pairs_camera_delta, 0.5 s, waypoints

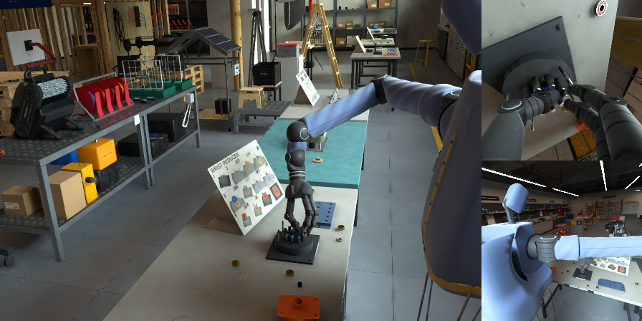R 224 246 1627, 6 97 -23, 73 -20 -66, 9, tips 0 -15 175, 15 19 179, -15 14 177. Base. Camera 871, -5 -94 -33

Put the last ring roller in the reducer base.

position x=-1 y=-13 z=-3 rotation rx=+0.0 ry=+0.0 rz=+0.0 grip=+9 thumb thumb_x=+0 thumb_y=-9 thumb_z=+2 index index_x=+0 index_y=-1 index_z=-1 middle middle_x=+0 middle_y=+2 middle_z=+1
